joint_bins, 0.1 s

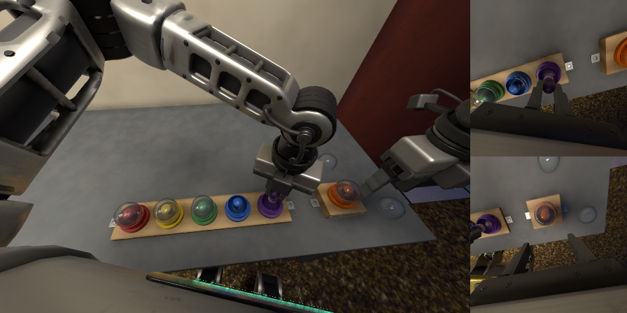R joints 85 70 -72 134 -82 100 46, 310 -250 158, 0 1 -100, 30 -95 -1, 74. L joints 107 3 -106 110 -78 70 87, 296 -50 97, 0 0 -100, -26 -97 0, 22. Torso joints 413. Base. Head 10 51. Camera 115 13 431, 62 11 -77, 18 -98 0

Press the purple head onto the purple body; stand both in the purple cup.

128 128 128 128 128 128 128 171 128 128 128 128 128 128 128 0 128 128 128 128 128 128
